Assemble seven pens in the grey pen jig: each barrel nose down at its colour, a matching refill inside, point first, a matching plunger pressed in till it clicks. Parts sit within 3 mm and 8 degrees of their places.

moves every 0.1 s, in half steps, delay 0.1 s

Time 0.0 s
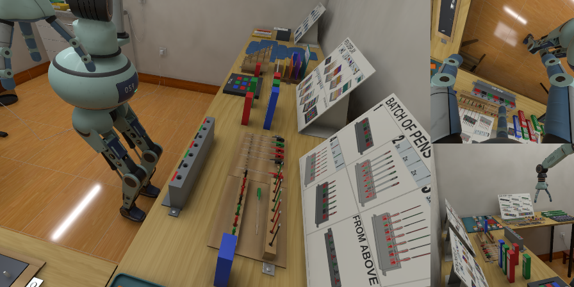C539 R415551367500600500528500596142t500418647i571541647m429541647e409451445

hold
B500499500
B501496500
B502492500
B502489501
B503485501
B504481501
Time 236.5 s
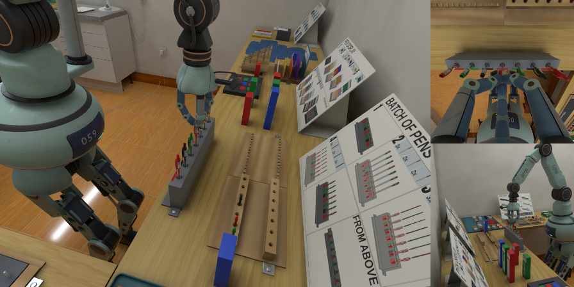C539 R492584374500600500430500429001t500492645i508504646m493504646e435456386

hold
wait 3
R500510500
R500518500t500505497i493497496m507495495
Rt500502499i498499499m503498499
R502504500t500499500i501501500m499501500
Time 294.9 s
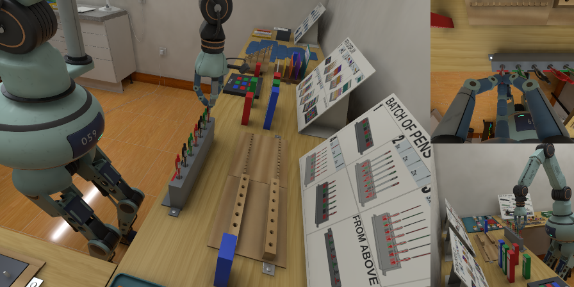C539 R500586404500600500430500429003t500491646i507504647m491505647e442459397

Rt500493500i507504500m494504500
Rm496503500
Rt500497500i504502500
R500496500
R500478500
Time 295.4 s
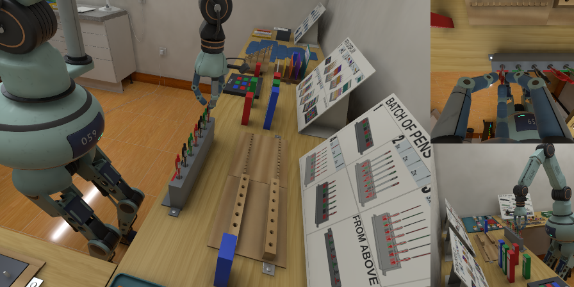C539 R500586404500600500430500429017t500484646i514509647m486508647e442459397

R499454502t500494500i505503500m495503500
R497438515t500489500i510505500m490506500
R497430530
R497426550t500493500
R496428561
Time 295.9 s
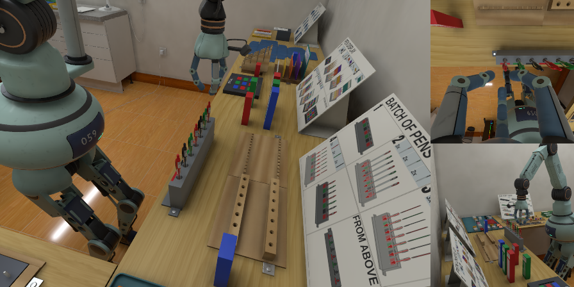C539 R500573408500600500430500429034t500475646i521512647m478512647e434454398

R497438556t500499500
R498452544
R499474523
R499492506
R500500500
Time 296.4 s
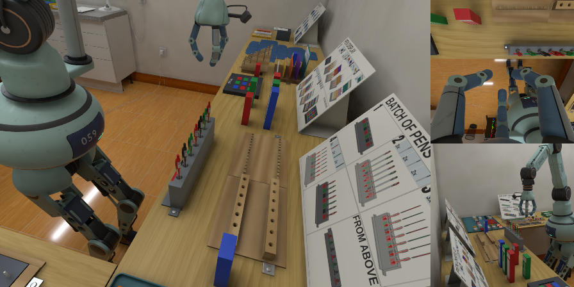C539 R499559420500600500430500429040t500472646i524514647m475514647e427451401

hold
hold
hold
hold
hold
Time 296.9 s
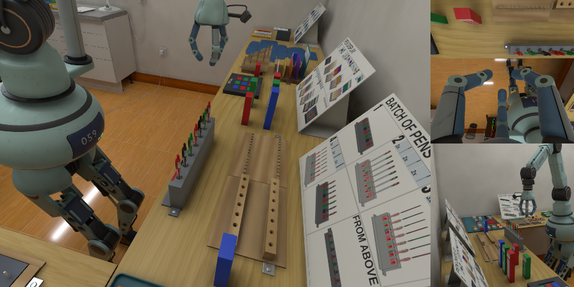C539 R499559420500600500430500429040t500472646i524514647m475514647e427451400

hold
hold
hold
hold
hold
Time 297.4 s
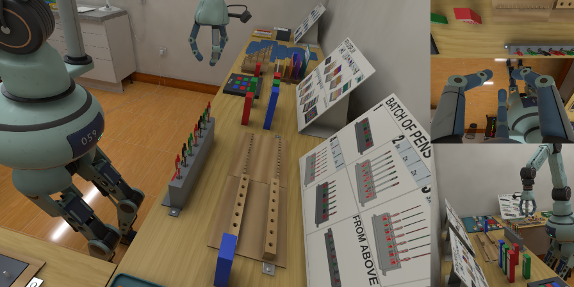C539 R499559420500600500430500429040t500472646i524514647m475514647e427451400

done
